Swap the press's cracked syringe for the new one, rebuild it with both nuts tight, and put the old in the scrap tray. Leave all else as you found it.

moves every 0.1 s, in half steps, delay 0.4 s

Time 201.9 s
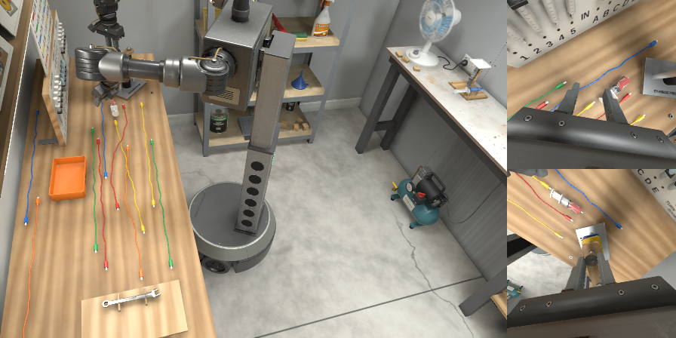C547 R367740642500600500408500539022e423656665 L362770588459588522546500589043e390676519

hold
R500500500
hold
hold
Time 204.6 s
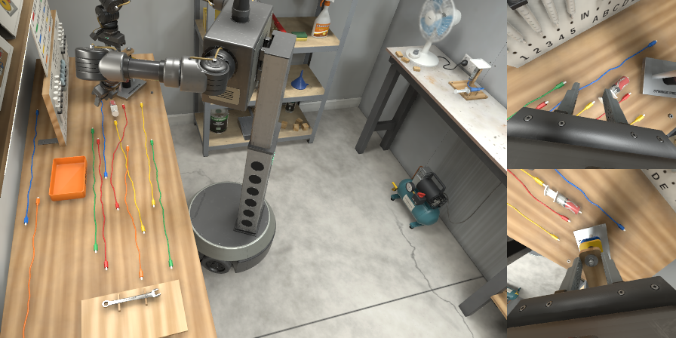C547 R367749642500600500408500539036e421662666 L362770588459588522546500589043e390676519

R502470504500500500488e506472501
R505466511500498500500
R516472530500494500500
R527486557500490500500
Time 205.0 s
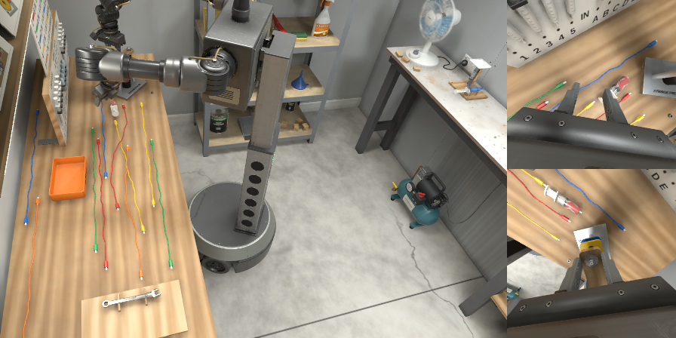C547 R367749642500600500408500539036e422662666 L362770588459588522546500589043e390676519

R538496582500486500500
R544500597500484500500
R547500603500482498500
R549502603500482498500
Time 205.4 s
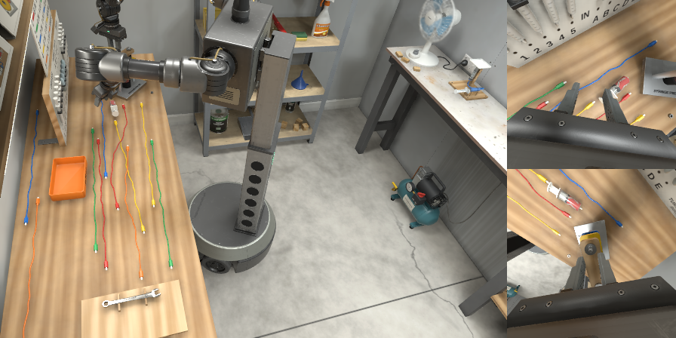C547 R369743646500600500407500536024e423656669 L362770588459588522546499589043e390676519

R548508601500482500500e548490583
R548516601500482500500e550492577
R544530595500482500500
R538550584500482500500e536532562
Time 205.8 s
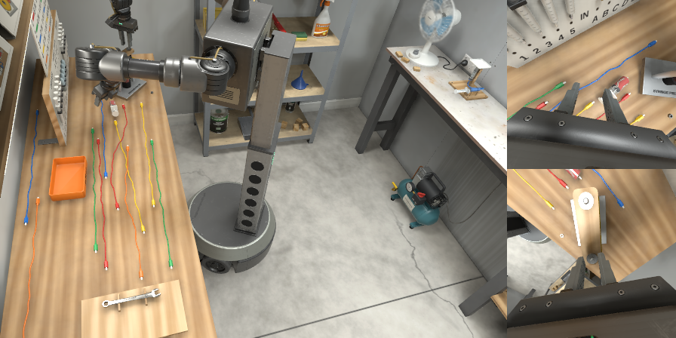C547 R379743668500600500403500524024e432653692 L362770588459588522546500589043e390676519

R530574563502482500500e520556548
R516594534502482498500
R503604508500482500500
R495608489500482500500e481580494
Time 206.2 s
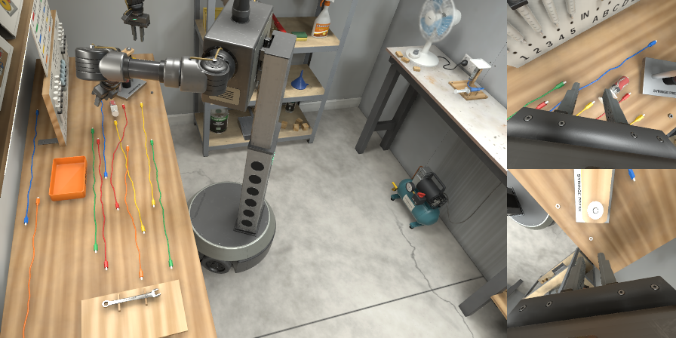C547 R387748686500600500401500512024e440653704 L362770588459588522546500589043e390676519

R492604481500484500500e478584487
R491596477500484500500e475574477
R492576481500488502500e479550476
R494552485500492502500e488532481
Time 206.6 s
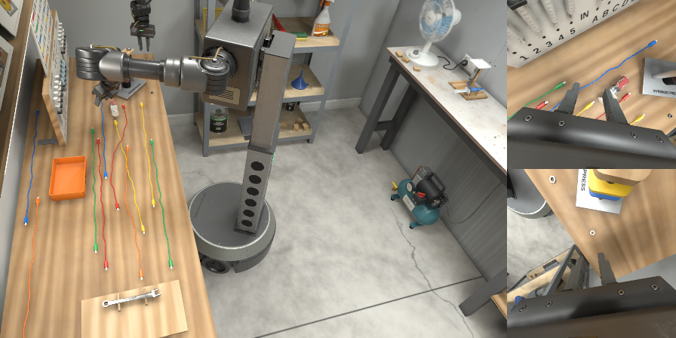C547 R389770691500600500400500498024e440670709 L362770588459588522546500589043e390676519

R497528490e493522491
R498510496500498500500
hold
hold
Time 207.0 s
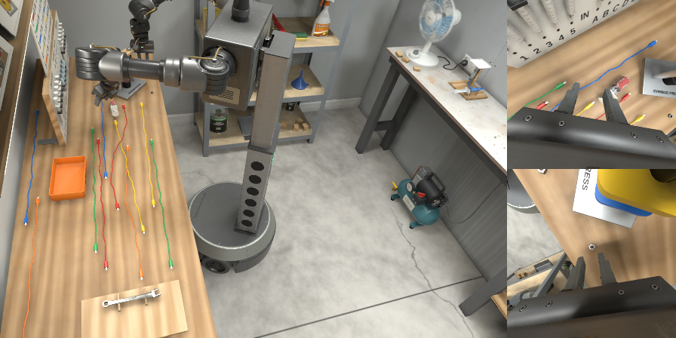C547 R388786688500600500401500488024e436681705 L362770588459588522546500589043e390676519

R502500500
R502504500
R502514500
R502528500
R502540500502502502500
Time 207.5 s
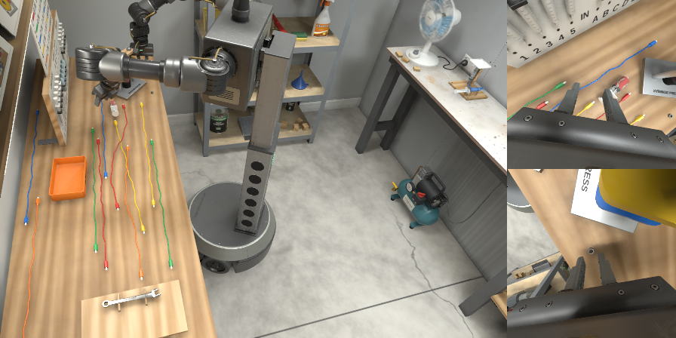C547 R387787687500600500401500488024e435683704 L362770588459588522546500589043e390676519

R500542500
R500534500
R500520500
R502510500
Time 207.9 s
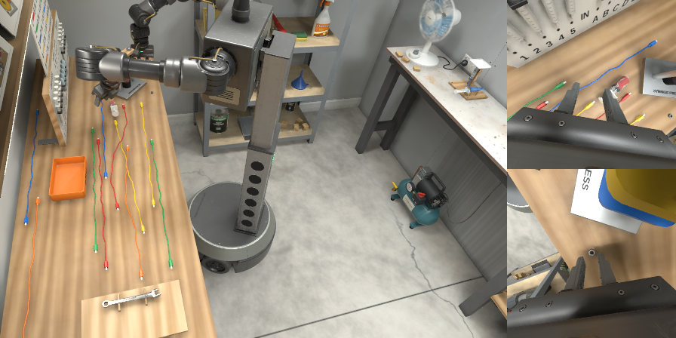C547 R388791687500600500401500488024e435687703 L362770588459588522546500589043e390676519

hold
R500500500
R500500500500500500483
hold
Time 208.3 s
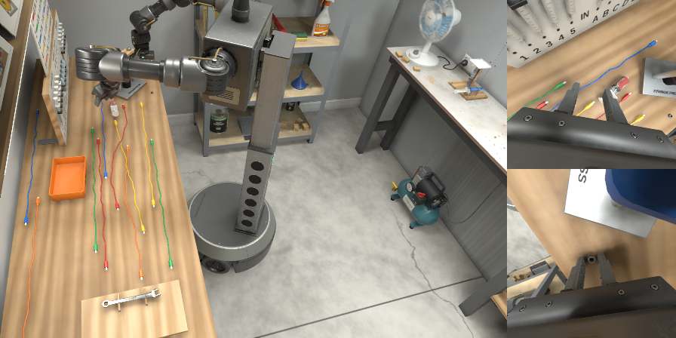C547 R388798687500600501401500488024e435690702 L362770588459588522546500589043e390676519

hold
hold
R500498500
R500498500500500500495
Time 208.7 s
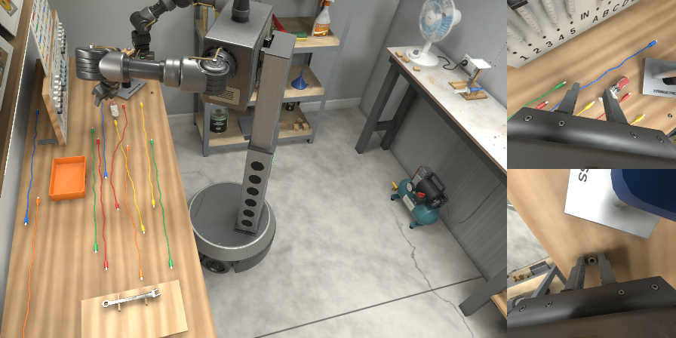C547 R388798687500600501401500488012e435691702 L362770588459588522546500589043e390676519

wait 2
R500486500
R500470500500496500500
R500446502500474500500
R504432503500446498500
R505416507500418498500e509432521
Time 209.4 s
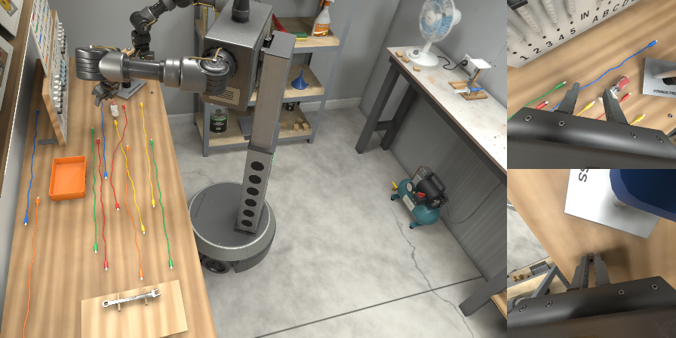C547 R388797687500600501401500488012e435690702 L362770588459588522546500589043e390676519

R505410507500402498500e517438524
R505408507500396500500e519442520
R505408507500392500500e518440516
R503408506500392498500e517434510
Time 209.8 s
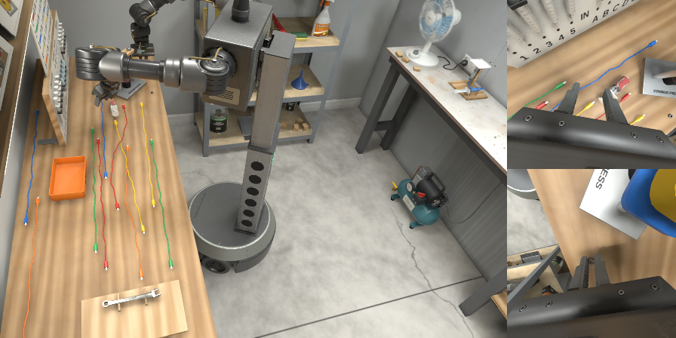C547 R388784688500600501411500455012e436679705 L362770588459588522546500589043e390676519

R502410504500392498500e515440504
R500410496500392498500e512440497
R494412487500392500500
R486422471500392500500
